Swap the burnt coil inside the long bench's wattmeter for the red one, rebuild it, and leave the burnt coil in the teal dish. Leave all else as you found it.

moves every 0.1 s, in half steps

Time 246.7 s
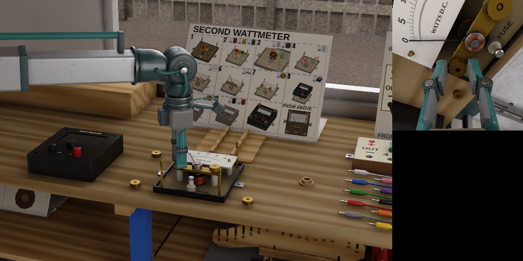C522 R494657601500600500535500406030e470599594

R500500500500344500500
R500500500500344500500
R500500500500344500500
R500500500500344500500
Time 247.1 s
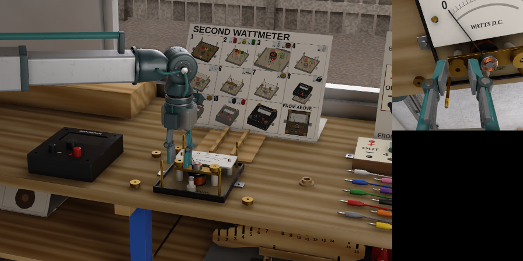C522 R495657601500600500595500468030e471599594

R500500500500344500500
R500500500500344500500
R500500500501342499500
R500500500501342499500
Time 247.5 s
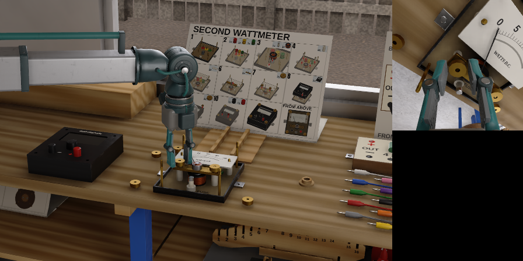C522 R495657601500600501584500555030e471599594

R500500500501350499483
R500500500499390499500
R500500500499444499500
R500500500500522500500
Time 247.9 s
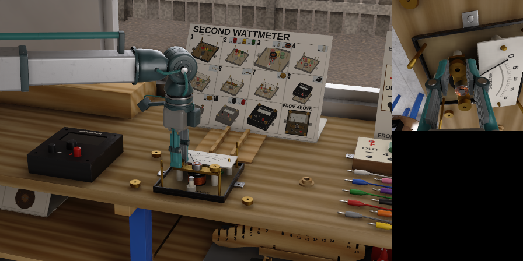C522 R494657601500600500541500591023e471599594

R500500500500588500500
R500500500500632500500
R500500500500650500500
R500500500500656500500
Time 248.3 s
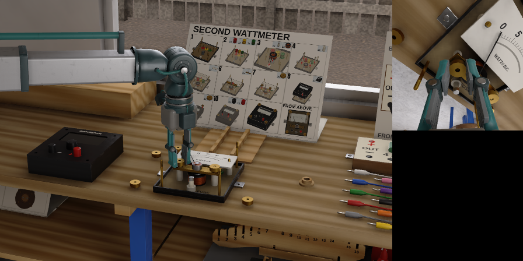C522 R495657601500600500590500543022e470599594

R500500500500656500500
R500500500500656500500
R500500500501656501500
R500500500501658501500
